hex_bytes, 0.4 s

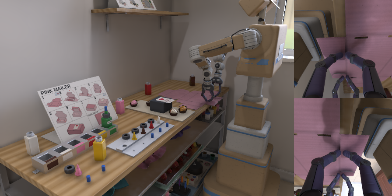R 538 555 1755, -15 96 -23, 83 0 -56, 3, tips 0 -13 146, 0 7 145. L 458 555 1639, 15 96 23, -82 0 57, 3, tips 0 13 146, 0 -7 145. Base. Camera 578, 0 31 95, 100 1 0

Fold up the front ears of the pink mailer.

8127FB7DB80F82B7F7E8480080080080084D8118067FF7D881480B802E718008008008007B880B800800800
